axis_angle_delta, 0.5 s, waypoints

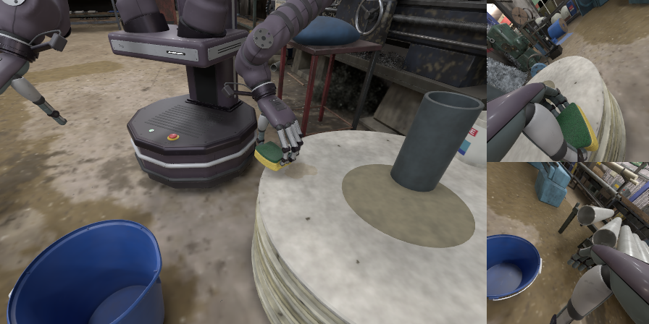R 657 112 502, 0 0 -100, 100 0 0, 114, tips 15 -24 137, 21 109 141, 4 109 141, -13 110 136, -28 111 118. L 316 527 380, 2 5 -100, -43 -90 -5, 75, tips 15 3 140, 21 -87 141, 4 -86 140, -13 -82 136, -28 -83 120. Camera 841 719 747, -72 -39 -58, -47 88 0

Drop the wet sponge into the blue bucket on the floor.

right position: 0.0 0.0 0.0; rotation: 0.73 -0.66 -0.19 0.1
left position: 0.7 -0.3 0.3; rotation: -0.60 0.76 -0.24 0.1; gripper: 6.0; thumb: -0.1 -0.3 0.0; index: 0.0 0.3 0.0; middle: 0.0 0.2 -0.1; ring: 0.0 0.2 0.0; little: 0.0 0.0 0.0
